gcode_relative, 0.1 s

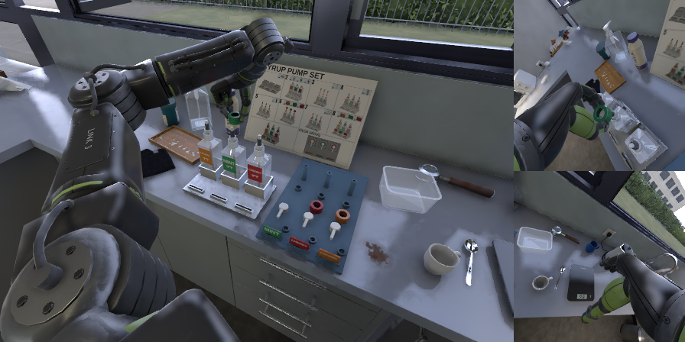R 584 -107 372, 0 0 -100, 100 0 0, 96, tips 15 -12 123, 21 106 124, 4 106 125, -13 107 122, -28 104 102. L 437 547 254, 0 0 -100, 12 -99 0, 29, tips 15 -26 124, 24 -70 125, 6 -70 125, -10 -43 56, -22 -42 51. Base. Head 48 41. Camera 80 65 579, 50 56 -66, 74 -67 0

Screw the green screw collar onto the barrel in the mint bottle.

T2 G91 G1 X-1.4 Y2.7 Z-6.3 A0.0 B0.0 C0.7 S13.8
